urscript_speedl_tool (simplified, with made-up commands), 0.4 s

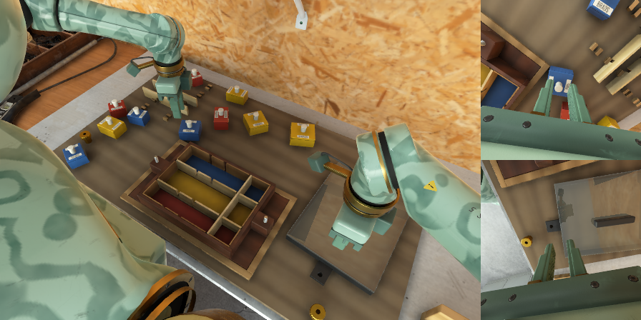R 179 484 223, 0 100 0, 54 0 84, 20. L -164 533 605, 0 100 -1, 9 1 100, 24. Base. Camera 639, 0 78 63, 100 0 0

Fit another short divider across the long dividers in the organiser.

right: speedl(in_tool([0.000, 0.000, 0.000, 0.00, 0.00, 0.00]), a=5)
right: rq_move(208)
left: speedl(in_tool([0.139, 0.186, 0.004, -0.01, 0.01, 0.87]), a=5)
left: rq_move(200)
set_base([0.000, 0.000, 0.000])
